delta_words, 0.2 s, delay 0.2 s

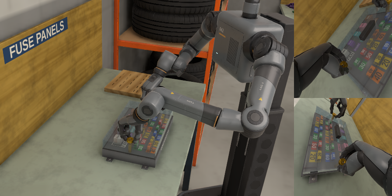R 61 773 1433, 0 100 0, -74 0 -67, 22, tips 18 27 123, 25 66 125, 6 66 125, -14 43 56. L -23 770 1122, 1 100 -1, 78 -1 -63, 21, tips 17 -26 123, 25 -63 124, 6 -65 124, -13 -42 57. Base. Camera 872, 2 46 89, 100 -5 0

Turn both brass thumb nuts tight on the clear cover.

R left 3 down 1 away 3 cw 49 close 15t501511497i499492498m500492497r500500500 L left 1 down 1 near 5 cw 48 close 15t500490498i499506498m500506498r500499499 B500500500
